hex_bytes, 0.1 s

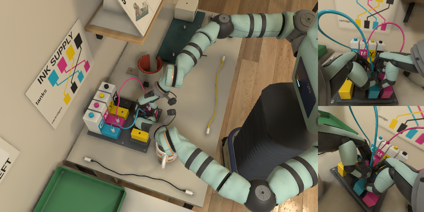R -52 872 462, -3 93 -37, -100 0 7, 1, tips 15 29 90, 15 48 91, 6 38 53. L -55 846 455, 2 62 79, 100 0 -2, 0, tips 15 -28 91, 16 -44 92, 5 -37 56. Base. Camera 1739, 0 87 50, 100 0 0

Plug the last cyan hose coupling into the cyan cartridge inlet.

800800800800800800FFF800800800800800800800800800800800800800800800FFF80E7F47F98008008008007F37FA800800800
